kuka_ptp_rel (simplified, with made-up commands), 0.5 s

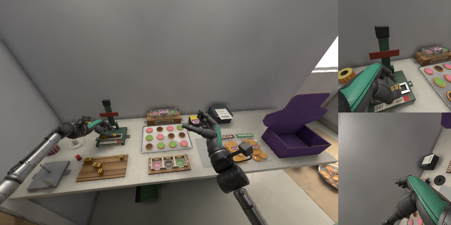R joints -22 14 -9 132 -36 -14 144, 455 -142 274, 71 68 17, 70 -71 -9, 96, tips 15 -12 123, 21 106 124, 4 106 125, -13 107 122, -28 104 102. L joints 35 38 -30 66 79 -44 5, 613 248 69, 4 -60 -80, -100 -4 -2, 12, tips 16 -28 124, 15 -65 126, 7 -45 64, -10 -43 57, -22 -41 52. Torso joints 327. Base. Camera 109 -9 595, 77 -9 -63, -11 -99 1

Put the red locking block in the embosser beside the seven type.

L: PTP_REL {A1 2.45, A2 4.21, A3 1.94, A4 -3.75, A5 7.52, A6 -12.43, A7 -19.59}
L: SET_middle({middle_x 0.0, middle_y 0.6, middle_z 5.9})
L: SET_ring({ring_x 0.1, ring_y 2.7, ring_z 3.9})
L: SET_little({little_x 0.8, little_y 1.0, little_z 4.9})
